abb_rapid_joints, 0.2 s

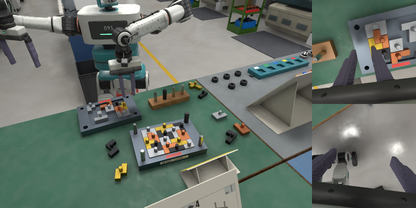R joints 126 73 -95 109 -69 114 -125, 360 -371 218, 0 0 -100, -26 -97 0, 128. L joints 119 26 -114 93 115 -79 76, 476 116 111, 1 0 -100, 30 -95 0, 34. Torso joints 312. Base. Camera 1211 239 638, -78 0 -63, 2 100 -2
T_ROB_R: MoveAbsJ [125.9,72.7,-95.3,109.0,-69.3,113.9,-124.9], vmax, fine, tool0;
T_ROB_R: g_MoveTo 128.0;
T_ROB_L: MoveAbsJ [118.9,26.0,-114.3,93.0,115.2,-78.7,76.3], vmax, fine, tool0;
T_ROB_L: g_MoveTo 33.9;
Set_torso [312.2];
Set_base [0.0,0.0,0.0];

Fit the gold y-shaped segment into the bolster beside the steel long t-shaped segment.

T_ROB_R: MoveAbsJ [126.0,72.6,-95.3,109.0,-69.4,113.9,-124.9], vmax, fine, tool0;
T_ROB_L: MoveAbsJ [122.4,36.6,-116.3,102.8,114.0,-79.4,76.3], vmax, fine, tool0;
Set_base [0.1,0.0,0.0];
